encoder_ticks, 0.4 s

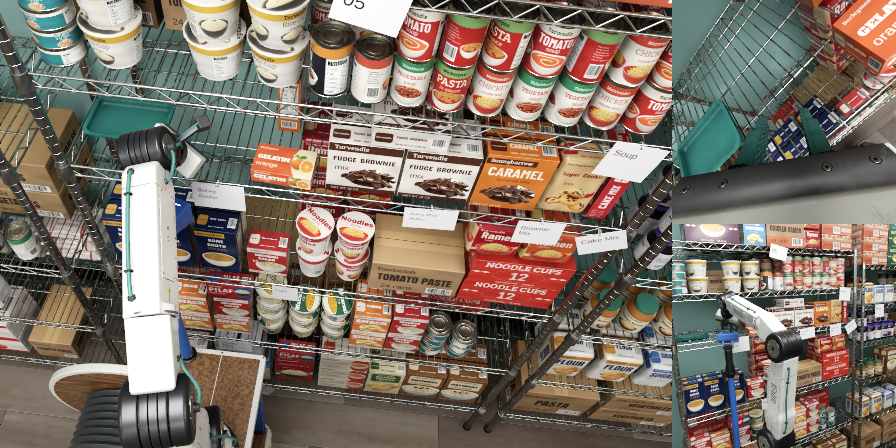R joints -104 -16 89 -17 66 50, 184 435 1453, 11 69 -71, 84 -45 -31, 40. Camera 496 -381 2378, 0 59 -81, 99 9 7
867,1865,3059,1851,2797,2618,40

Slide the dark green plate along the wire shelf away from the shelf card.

781,1905,3087,1760,2615,2461,36
